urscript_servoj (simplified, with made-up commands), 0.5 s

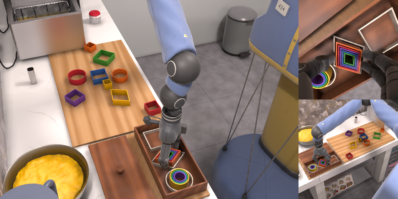R joints 107 3 -118 94 -64 15 -46, 731 128 55, 0 -4 -100, -70 -71 3, 61, tips 0 -42 176, 15 41 178, -15 41 178. Torso joints 641. Base. Camera 1139 753 958, -35 -66 -67, -88 47 0
servoj([1.8689, 0.0566, -2.0598, 1.6358, -1.1221, 0.2667, -0.7991])
rq_move(154)
set_thumb([0.000, -0.042, 0.176])
set_index([0.015, 0.041, 0.178])
set_middle([-0.015, 0.041, 0.178])
set_torso([0.641])
set_base([0.000, 0.000, 0.0000])

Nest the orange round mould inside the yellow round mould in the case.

servoj([1.9210, 0.1096, -2.0554, 1.6925, -1.1268, 0.2955, -0.8069])
rq_move(117)
set_thumb([0.000, -0.053, 0.176])
set_index([0.015, 0.052, 0.178])
set_middle([-0.015, 0.051, 0.178])
